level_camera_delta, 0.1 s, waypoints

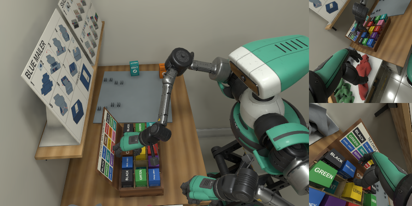R -119 894 666, -16 95 28, -99 -15 -5, 52, tips 15 14 124, 24 80 126, 7 81 125, -10 41 65, -22 39 59. L 137 783 410, 0 100 0, 85 0 -53, 60, tips 15 -9 125, 24 -84 126, 6 -84 125, -10 -40 66, -21 -39 59. Base. Camera 1026, -1 68 74, 100 1 0

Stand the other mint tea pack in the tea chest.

R500477578500500500512t500493500i500507500m500507500r500499501l500500499 L500500501500501500501t500500500i500500500m500501500r500500499l500500500 B500500500
